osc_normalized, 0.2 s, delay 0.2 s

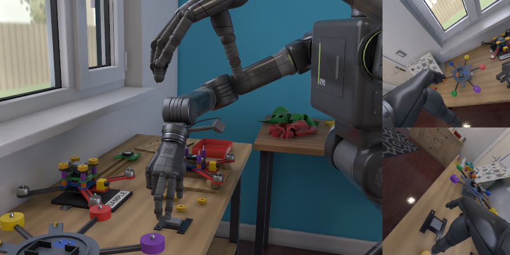R 480 129 813, 0 0 -100, 34 94 0, 96, tips 15 -12 123, 23 102 126, 6 106 125, -10 40 66, -22 39 59. L 450 386 1136, 0 0 -100, -100 0 0, 96, tips 15 12 123, 21 -106 124, 4 -106 125, -13 -107 122, -28 -104 102. Camera 509 978 1194, -8 -97 -23, -100 8 2

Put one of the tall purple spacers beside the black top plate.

[-0.014, -0.081, 0.142, -0.002, 0.002, -0.095, -0.52, -0.006, 0.056, 0.002, -0.001, -0.044, 0.001, 0.000, -0.054, 0.000, 0.000, 0.000, 0.000, 0.000, 0.000, 0.000, 0.000, 0.000, 0.000, 0.000, 0.000, 0.000, -1.00, 0.000, 0.000, 0.000, 0.000, 0.000, 0.000, 0.000, 0.000, 0.000, 0.000, 0.000, 0.000, 0.000, 0.000, 0.000]
